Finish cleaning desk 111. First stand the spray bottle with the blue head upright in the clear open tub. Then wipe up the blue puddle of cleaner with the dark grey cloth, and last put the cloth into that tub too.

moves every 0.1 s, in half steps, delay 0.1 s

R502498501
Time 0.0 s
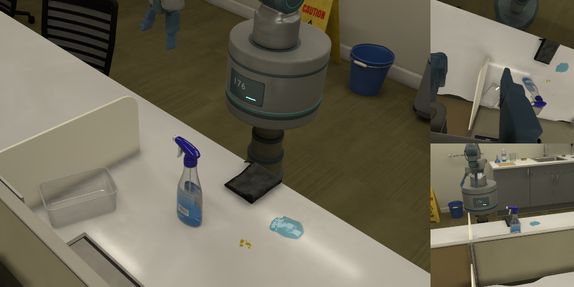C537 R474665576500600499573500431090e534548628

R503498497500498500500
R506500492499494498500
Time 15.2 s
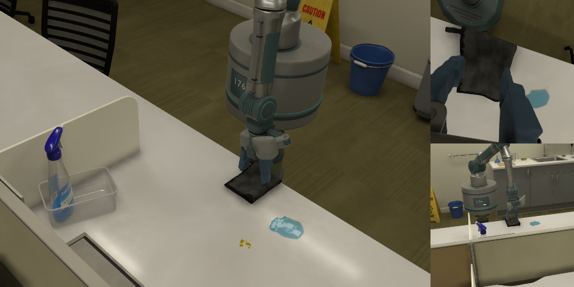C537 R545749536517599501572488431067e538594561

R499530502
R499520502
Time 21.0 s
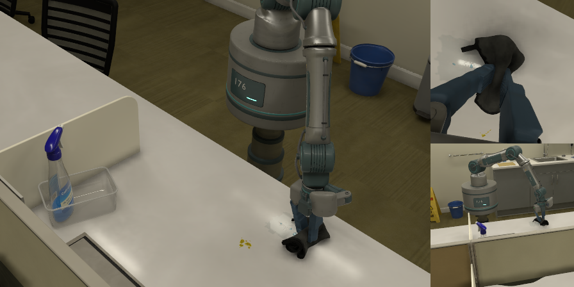C537 R572754489509599493572488432015e561613551

R459500544
R458500542
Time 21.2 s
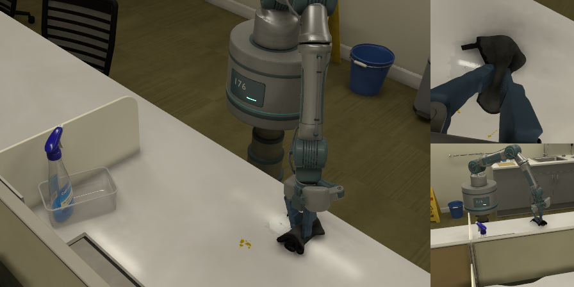C537 R568754493510599493572488432015e559610551

R458500542
R459502544
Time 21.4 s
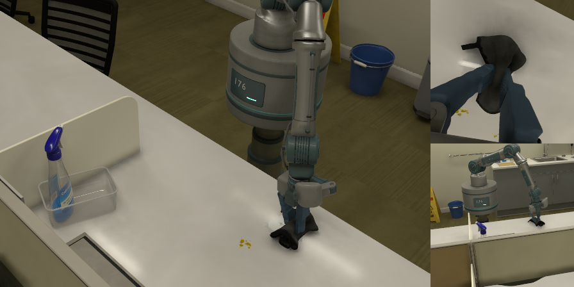C537 R564754497510599493572488432015e557609552

R461500543
R459500544
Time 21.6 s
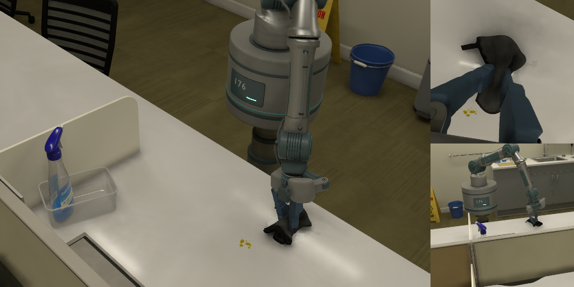C537 R560754501509599493572488432015e554607553

R459502544
R459502544
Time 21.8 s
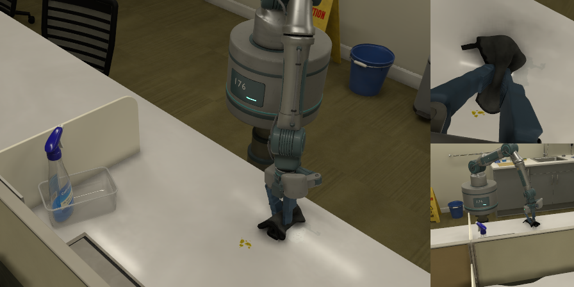C537 R556754504509599493572488432015e551605553

R461500543
R459500544
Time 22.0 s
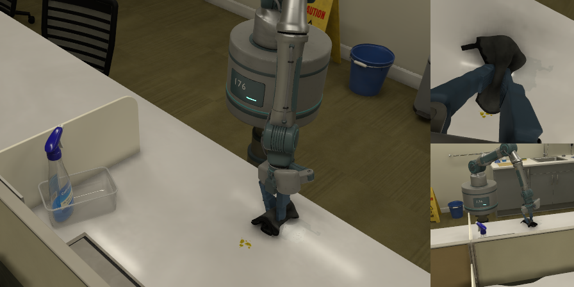C537 R552754508509599493572488432015e549604554

R461502543
R466502538500500500500
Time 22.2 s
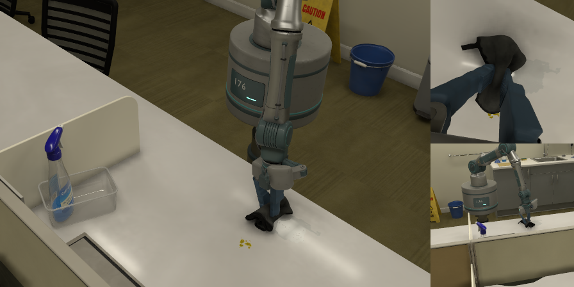C537 R548754512509599493572488432015e546603555

R474500531
R483500520
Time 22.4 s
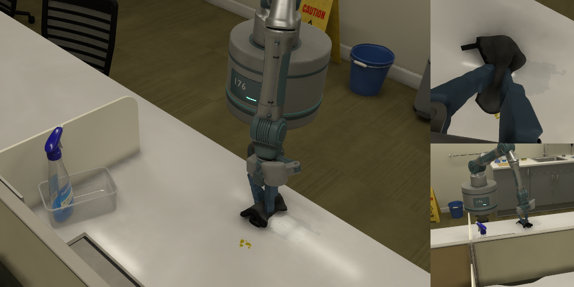C537 R546754514509599492572488432015e544602556

hold
R498502507
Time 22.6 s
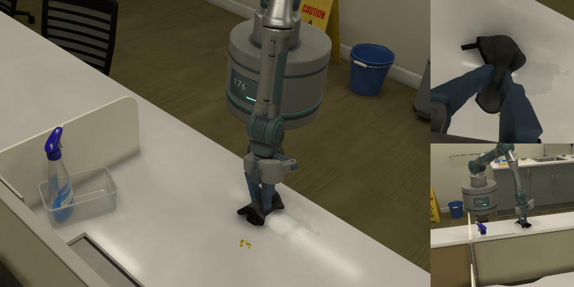C537 R545754515509599493572488432015e543602556

hold
hold
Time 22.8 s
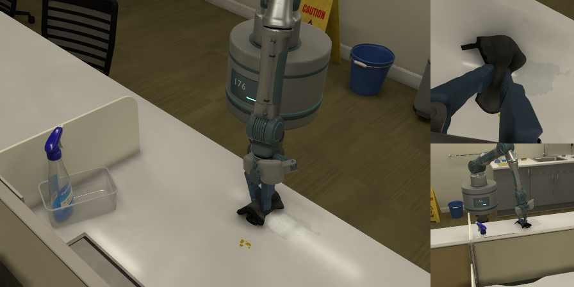C537 R545754515509599493572488432015e543602556

hold
hold
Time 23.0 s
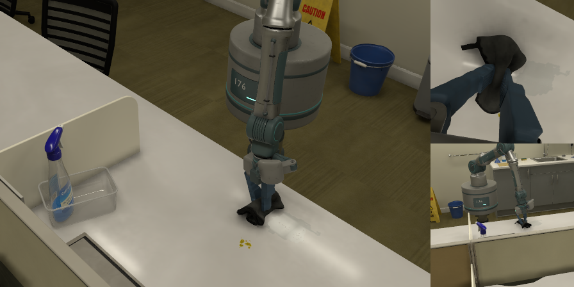C537 R545754515509599493572488432015e543602556

hold
hold
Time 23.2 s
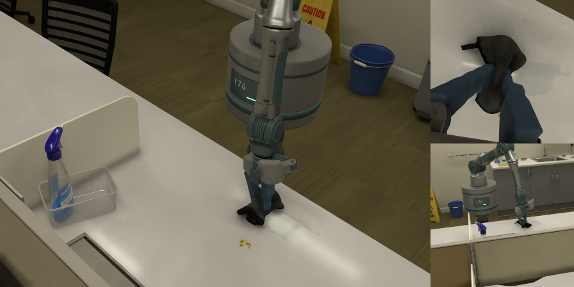C537 R545754515509599493572488432015e543602556

hold
hold
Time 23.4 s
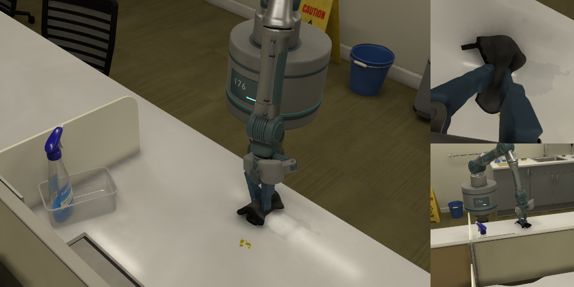C537 R545754515509599493572488432015e543602556

hold
hold
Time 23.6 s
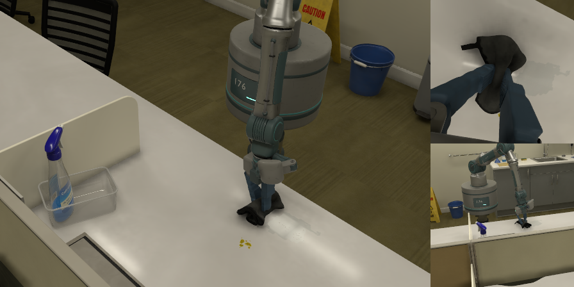C537 R545754515509599493572488432015e543602556

hold
hold
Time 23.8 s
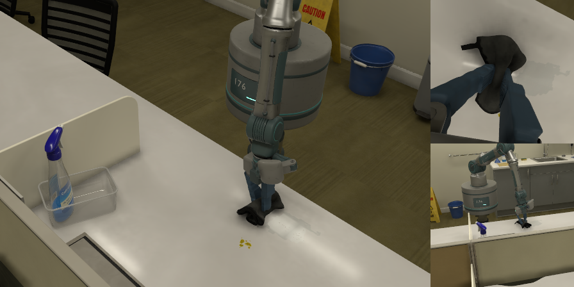C537 R545754515509599493572488432015e543602556

hold
hold
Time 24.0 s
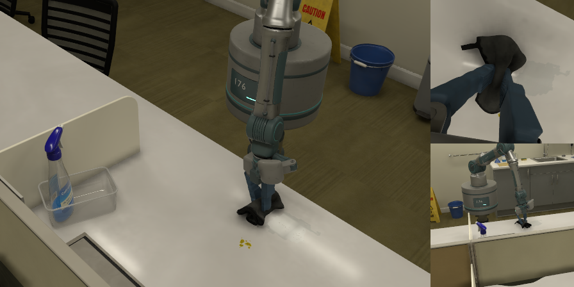C537 R545754515509599493572488432015e543602556

hold
hold
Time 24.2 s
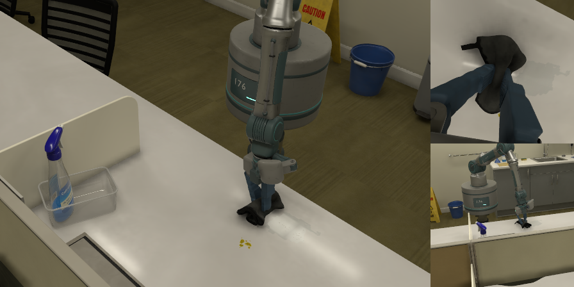C537 R545754515509599493572488432015e543602556

hold
hold
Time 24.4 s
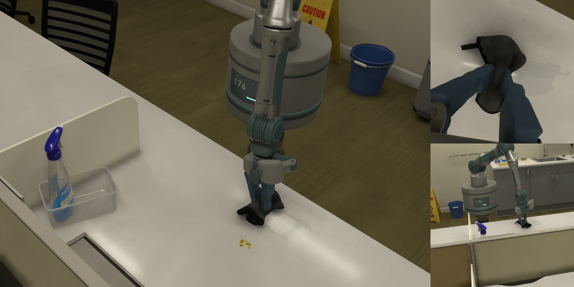C537 R545754515509599493572488432015e543602556

hold
hold
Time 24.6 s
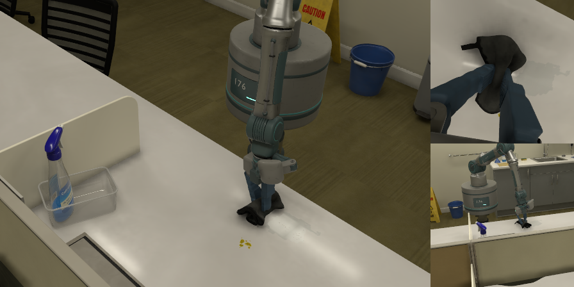C537 R545754515509599493572488432015e543602556

hold
hold
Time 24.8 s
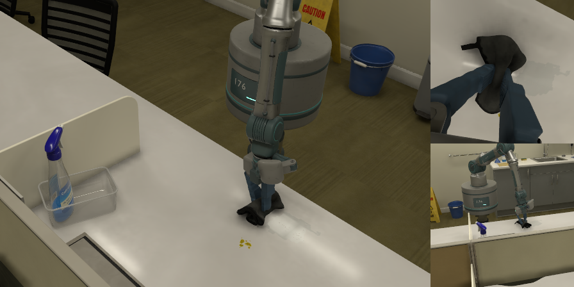C537 R545754515509599493572488432015e543602556

hold
hold
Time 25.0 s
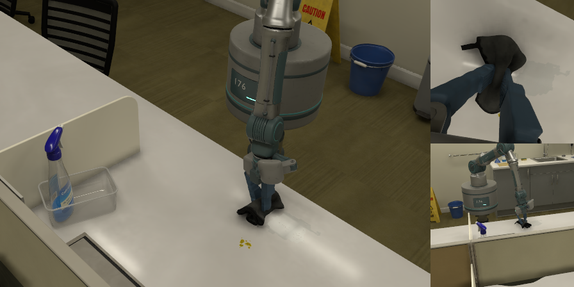C537 R545754515509599493572488432015e543602556

hold
hold
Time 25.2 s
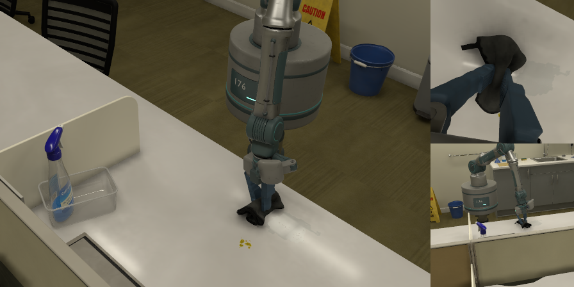C537 R545754515509599493572488432015e543602556

hold
hold
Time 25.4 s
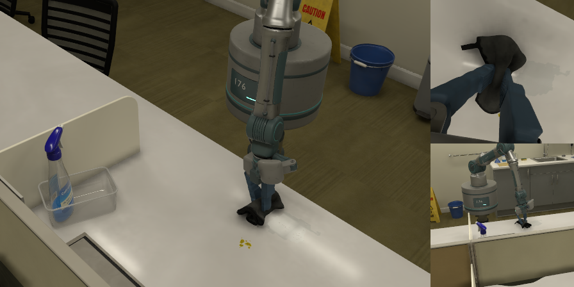C537 R545754515509599493572488432015e543602556

hold
hold
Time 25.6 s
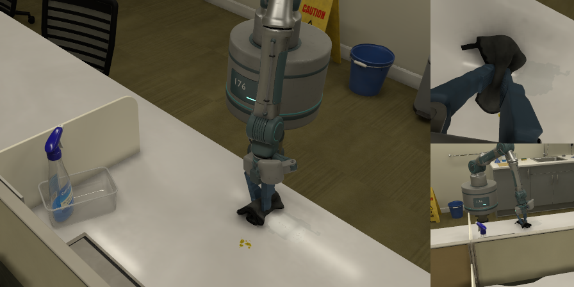C537 R545754515509599493572488432015e543602556

hold
hold
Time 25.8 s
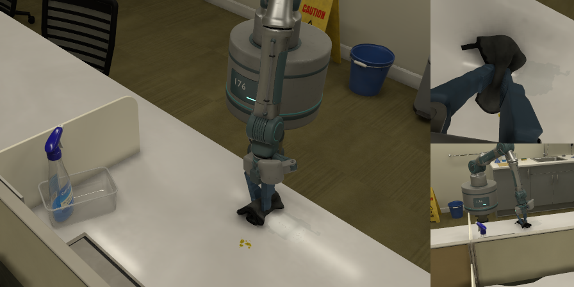C537 R545754515509599493572488432015e543602556

hold
hold
